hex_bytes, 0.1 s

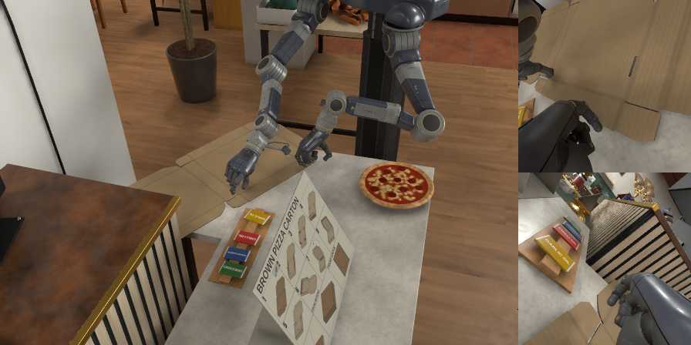R -129 1093 1297, -35 89 -28, -37 -41 -83, 41, tips 17 7 114, 15 83 115, 6 44 74, -10 40 66, -21 39 59. L 137 1096 1435, 22 97 -12, 97 -21 11, 39, tips 15 -11 114, 16 -85 115, 6 -44 74, -10 -41 66, -21 -39 60. Base. Camera 1121, -3 62 79, 100 5 0

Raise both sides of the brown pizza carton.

77F72679484F82980094E7F08257FF8008008008008008008008008008008008007EC7877D18F889290D99C8008008007F2816800800800800800800800800800800800800800
